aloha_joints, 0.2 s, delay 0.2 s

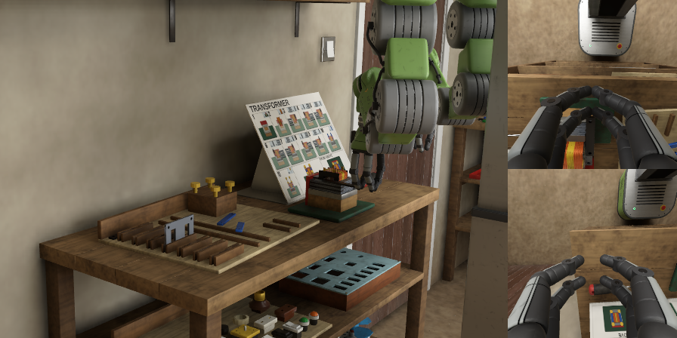R joints 51 -22 82 54 63 -151 -78, 332 -504 135, 0 0 -100, 0 100 0, 22, tips 18 -19 147, 18 19 147, -18 19 147, -18 -19 146. L joints -55 -32 85 55 53 -138 18, 293 -106 97, 0 0 -100, 0 100 0, 0, tips 19 5 146, 18 -8 146, -18 -7 147, -18 6 147. Torso joints 767. Base. Camera -523 1484 536, 58 -78 -22, -80 -60 2
[-0.959, -0.553, 1.481, 0.958, 0.921, -2.414, 0.307, 0.00, 0.019, 0.005, 0.146, 0.018, -0.008, 0.146, -0.018, -0.007, 0.147, -0.018, 0.006, 0.147, 0.882, -0.379, 1.435, 0.934, 1.093, -2.636, -1.357, 0.18, 0.018, -0.019, 0.147, 0.018, 0.019, 0.147, -0.018, 0.019, 0.147, -0.018, -0.019, 0.146, 0.767, 0.000, 0.000, 0.000]

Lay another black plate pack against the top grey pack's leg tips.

[-0.938, -0.519, 1.466, 0.937, 0.920, -2.412, 0.285, 0.00, 0.019, 0.000, 0.145, 0.018, -0.002, 0.144, -0.018, 0.000, 0.144, -0.018, 0.000, 0.144, 0.882, -0.379, 1.435, 0.934, 1.093, -2.636, -1.357, 0.18, 0.018, -0.020, 0.146, 0.018, 0.020, 0.147, -0.018, 0.019, 0.147, -0.018, -0.019, 0.147, 0.767, 0.000, 0.000, 0.000]
